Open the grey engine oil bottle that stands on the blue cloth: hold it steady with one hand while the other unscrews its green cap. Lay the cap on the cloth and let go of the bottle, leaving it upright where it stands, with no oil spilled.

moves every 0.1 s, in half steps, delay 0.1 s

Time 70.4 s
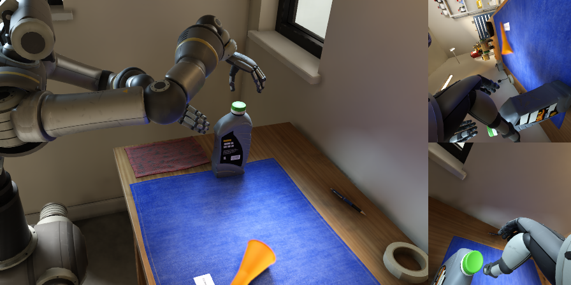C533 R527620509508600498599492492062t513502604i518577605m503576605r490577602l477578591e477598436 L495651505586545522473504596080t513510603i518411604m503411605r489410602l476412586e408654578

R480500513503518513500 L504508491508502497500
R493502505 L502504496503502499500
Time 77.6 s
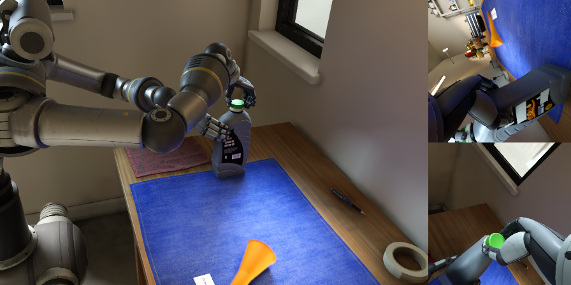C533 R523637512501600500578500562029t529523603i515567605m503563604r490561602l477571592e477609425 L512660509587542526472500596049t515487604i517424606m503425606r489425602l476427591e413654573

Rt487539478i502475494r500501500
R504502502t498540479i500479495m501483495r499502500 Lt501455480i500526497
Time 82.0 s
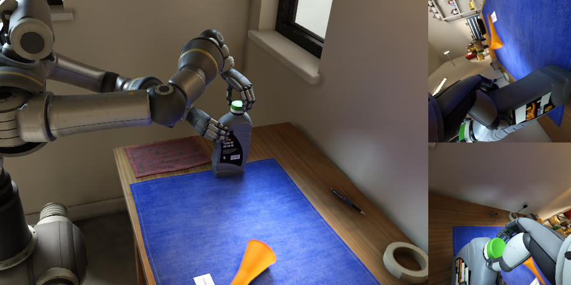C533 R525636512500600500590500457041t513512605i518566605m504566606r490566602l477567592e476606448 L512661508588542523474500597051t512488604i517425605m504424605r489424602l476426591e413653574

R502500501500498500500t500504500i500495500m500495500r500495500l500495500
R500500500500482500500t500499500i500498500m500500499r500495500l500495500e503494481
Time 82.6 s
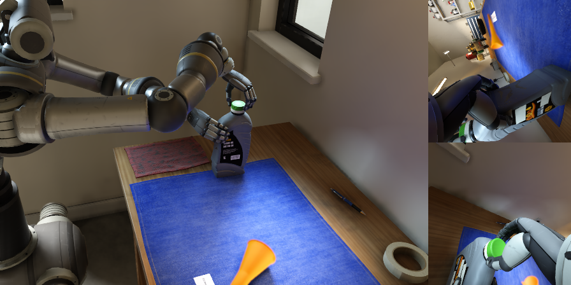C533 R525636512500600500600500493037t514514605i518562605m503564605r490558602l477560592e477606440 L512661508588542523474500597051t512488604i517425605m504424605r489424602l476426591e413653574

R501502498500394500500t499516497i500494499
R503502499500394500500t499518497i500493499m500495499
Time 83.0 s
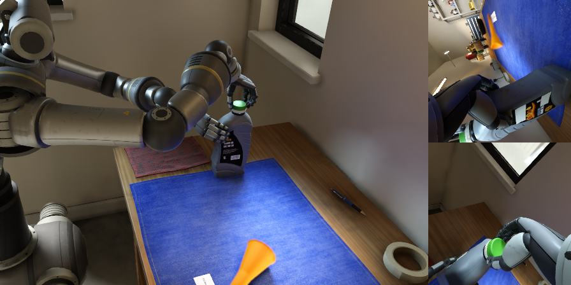C533 R524636512500600499576500565036t515514605i518561605m503563605r490558602l477560592e477609427 L512661508588542523475500597051t512488604i517424605m503424605r489424602l476426591e413653574

R504502500502400501500t497518496
R504502500500400500500
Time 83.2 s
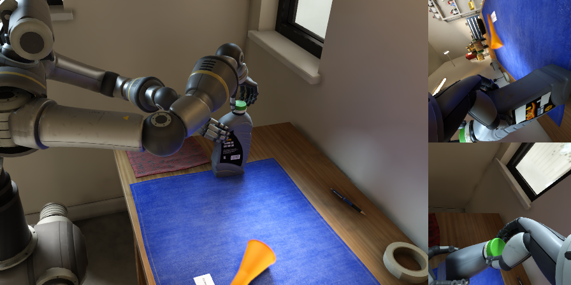C533 R524636512500600500548500588036t515514605i518561605m503563605r490558602l477560592e477611425 L512661508588542523474500597051t512488604i517424605m503424605r489424602l476426592e413653574

R504502500500400500500
R504502502500402500500
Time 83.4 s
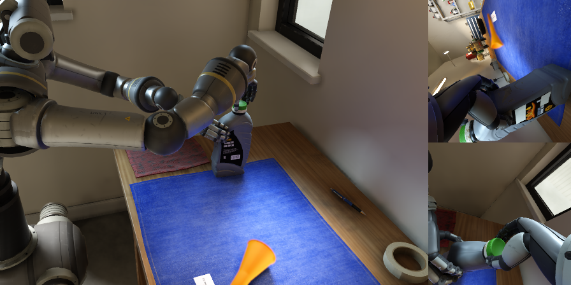C533 R524636512500600500513500599035t515514605i518562605m503563605r490558602l477560592e478613428 L512660508588542523474500597051t512488604i517425605m503424605r489424602l475426592e413653574

R504502502500412500500t495517496i499492498m501495499
R504502502499426502500
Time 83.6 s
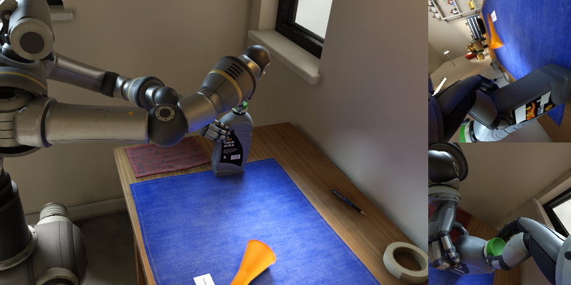C533 R524636512501600500479500598035t516515605i518562605m503563605r490558602l477560592e478613436 L512660509588542523474500597051t512488605i517425605m503424605r489424602l475426592e413653574

R502502501499454502500
R501502503500482500500
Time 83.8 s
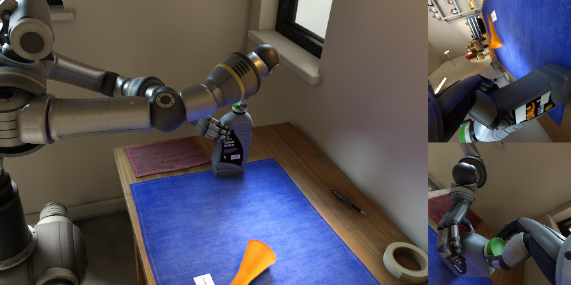C533 R525635512500600500456500590036t515515604i518563605m504564605r490558602l477560592e477609446 L513660509588542524474500597051t512488605i517425605m503424605r489424602l475426592e413653574

hold
Rt494516496m500493498
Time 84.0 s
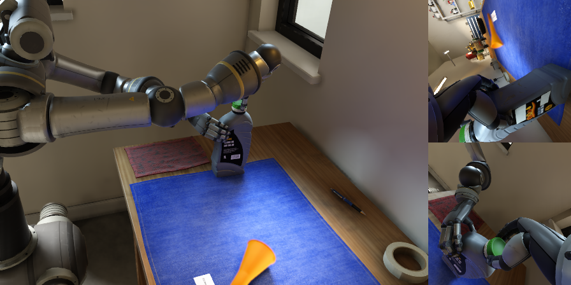C533 R524635512500600501453499588036t515515604i518563605m504564606r490558602l477560592e476608450 L512660509588542524474500597051t513488605i517425605m503424605r489424602l475426592e413653574

R502502501500500500500
hold
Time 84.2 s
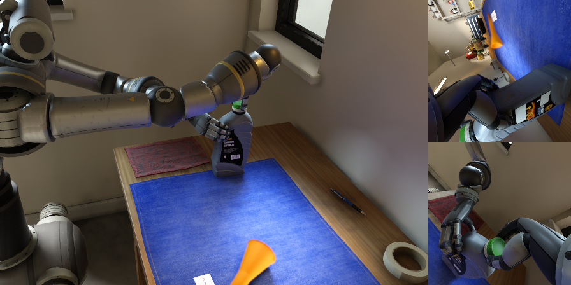C533 R524635512500600501453500588036t515515604i518563605m504564605r490558602l477560592e476608450 L512660509588542524474500597051t513488605i517425605m503425605r489424602l475426592e413653574

hold
hold
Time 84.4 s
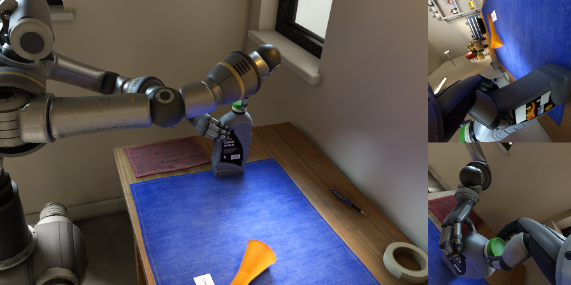C533 R524635512500600501453499588036t514515604i518563605m503564605r490558602l477560592e476608449 L512660509588542524474500597051t513488605i517425605m503425605r489424602l475426592e413653574

R504502502499504502500t495514497i499492499m501494499
R504502502497512501500t497506499i500496499m500497499 Lm500506499r500502500l501501500
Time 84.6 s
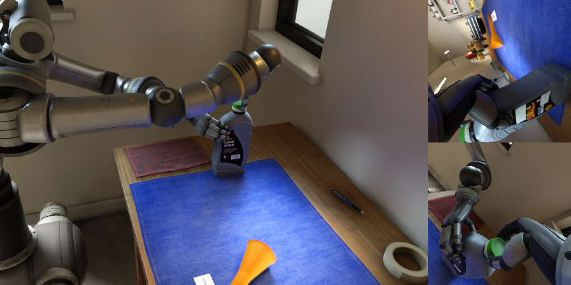C533 R524635512500600501453499588036t514515604i518563605m504564605r490558602l477560592e476608449 L512660509588542524474500597051t513488605i517425605m503425605r489424602l475426592e413653574

R504502502498532499500t501500500i500501500m499500500
R504504502500554500500t500499500m499500500r500501500l500501500
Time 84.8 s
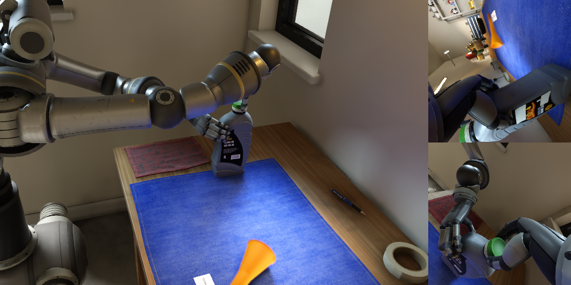C533 R525635512500600500458500591037t514514604i519563605m504564605r490558602l477560592e476609448 L512660509588542523474500597051t512488605i517425605m503425605r489424602l476426592e413653574

R503502499500580500500m500501500
R502502501500598500500t499500500i499500500m500502500r500502500l500502500
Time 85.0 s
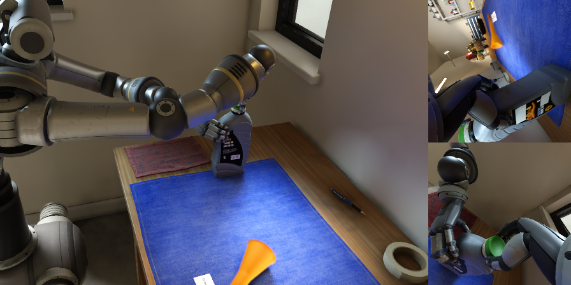C533 R525636512500600500480500598039t515512605i519565605m503564605r490559602l477560592e477612441 L512661508588542523474500597051t513488605i517425605m503425605r489424602l476426591e413653574

R499502502502602501500t499500500i500502500m500503500r500503500l500503500e499502426
R499502502502602501500t500495500i500506500m500506500r500507500l500507500
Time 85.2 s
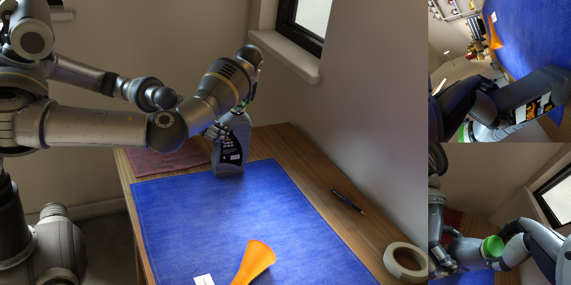C533 R525636512501600499517501598041t513512604i518565605m503566605r490560602l477562592e478614432 L512661508588542523474500597051t513488605i517425605m503425605r489424602l476426591e413653574

R499500502502602501500t500495500i500506500r500510500l501508500e498500481
R499500502502606501500t500495500m500503500r500509500l500509500
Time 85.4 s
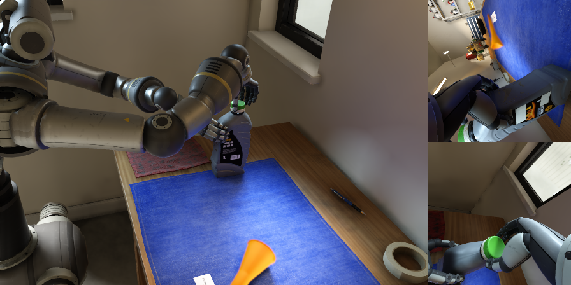C533 R525636512500600499552500586047t513509605i518568605m503569605r490564602l477566592e477613426 L512661508588542523474500597051t513488605i517425605m503425605r489424602l476426591e413653574

R501502503502608501500t500499500
R502500501501608498500
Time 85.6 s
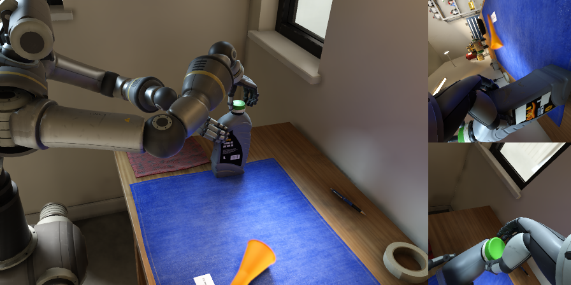C533 R525636512500600500580500560052t513506605i518571605m503571605r490570602l477572592e477614427 L512661508588542523475500597051t513488605i517425605m503425605r489424602l476426591e413653574

R501500503500606500500t500501500e501478561
R502500501500606500500
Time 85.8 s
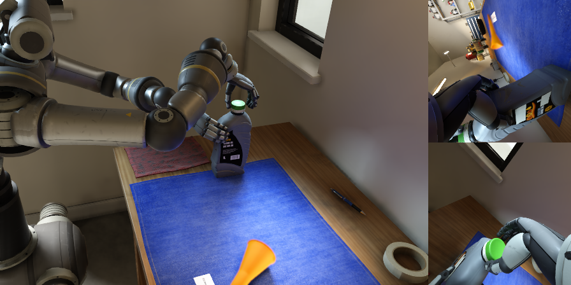C533 R525636512500600500597500525051t513507605i518571605m503571605r490571602l476573592e478612431 L512661508588542523475500597051t513488605i517425605m503425605r489424602l476426591e413653574

R502500501500598500500e494480575
R500502500500584500500t500501500
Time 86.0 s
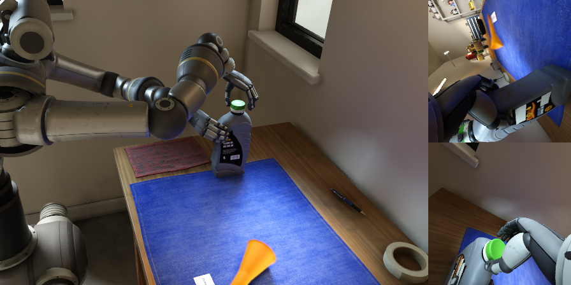C533 R525636512500600500599500487051t513507605i518571605m503571605r490571602l476573592e478610438 L512661508588542523475500597051t513488605i517425605m503425605r489424602l476426591e413653574

R500500500500552500500
R500500500500520500500
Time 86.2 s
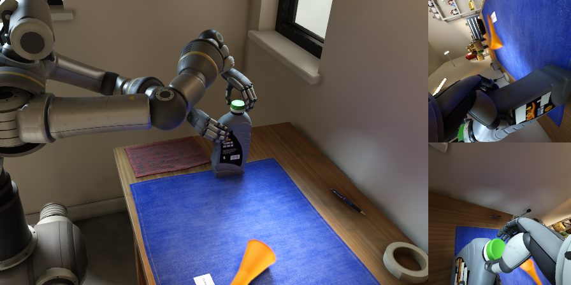C533 R525636512500600500592500460051t513508605i518571605m503571605r490571602l476573592e477608446 L512661508588542523475500597051t513488605i517425605m503425605r489424602l476426591e413653574

hold
hold
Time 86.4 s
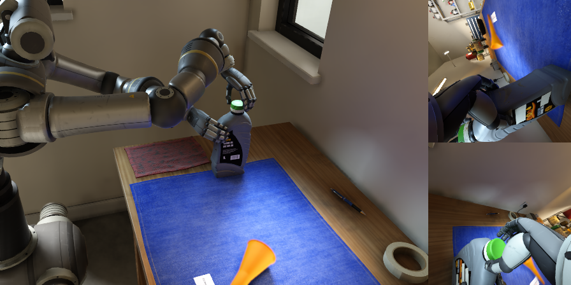C533 R525636512500600500590500456050t513508605i518571605m503571605r490571602l476573592e476608448 L512661508588542523475500597051t513488605i517425605m503425605r489424602l476426591e413653574

hold
hold
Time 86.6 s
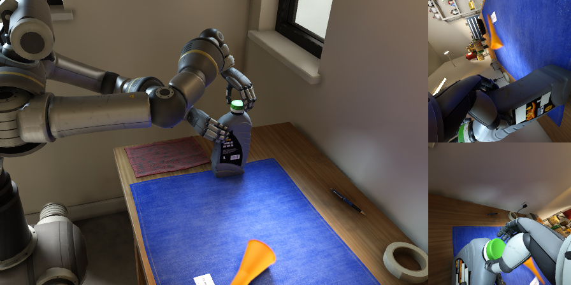C533 R525635512500600500590500456050t513508605i518571605m503571605r490571602l476573592e476608449 L512661508588542523475500597051t513488605i517425605m503425605r489424602l476426591e413653574

R502504501
hold
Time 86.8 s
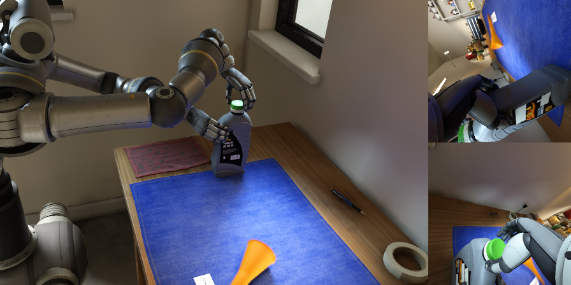C533 R525636512500600500590500457050t513508605i518571605m503571605r490571602l476573592e476608448 L512661508588542523475500597051t513488605i517425605m503425605r489424602l476426591e413653574

hold
hold
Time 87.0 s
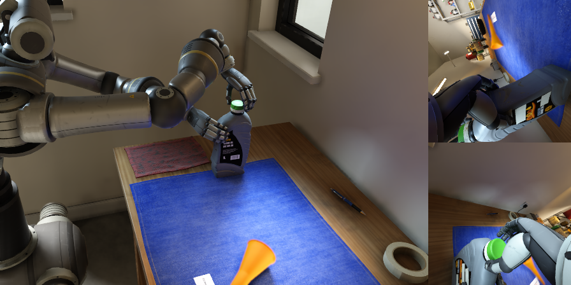C533 R525636512500600500590500457050t513508605i518571605m503571605r490571602l476573592e476608449 L512661508588542523475500597051t513488605i517425605m503425605r489424602l476426591e413653574

Rt500503500i499497500m500497500r500497500l500497500
R502502501500498500500t500505500i499495500m500495500r500495500l500495500
Ri500495500m500495500r500495500
Rt500504500i500495500m500495500r500495500l500496500
